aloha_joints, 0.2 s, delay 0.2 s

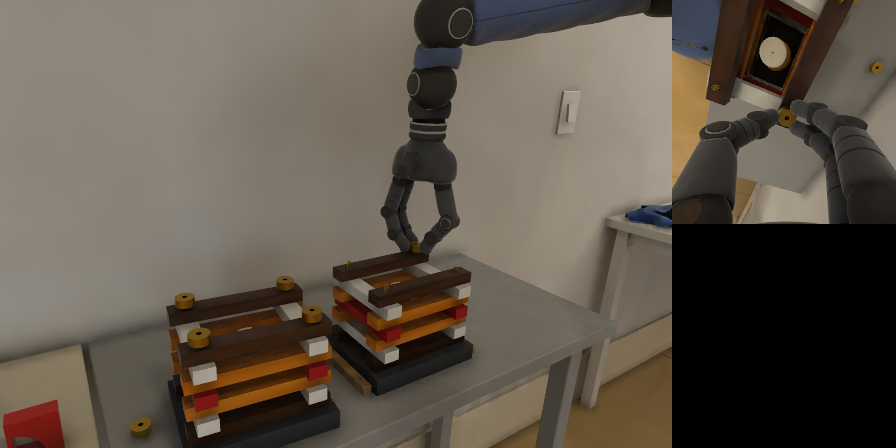R joints 115 51 -116 119 -77 10 153, 667 -305 177, 1 0 -100, 100 5 1, 13, tips 0 -18 176, 15 17 178, -15 18 178. Torso joints 631. Base. Camera 261 379 456, 63 -72 -31, -75 -66 2
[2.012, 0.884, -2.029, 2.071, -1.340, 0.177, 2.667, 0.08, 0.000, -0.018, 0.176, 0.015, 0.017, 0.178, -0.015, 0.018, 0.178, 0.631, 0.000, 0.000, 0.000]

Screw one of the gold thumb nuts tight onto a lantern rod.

[2.000, 0.888, -2.012, 2.072, -1.349, 0.172, 2.911, 0.17, 0.000, -0.026, 0.176, 0.015, 0.025, 0.178, -0.015, 0.026, 0.178, 0.632, 0.000, 0.000, 0.000]
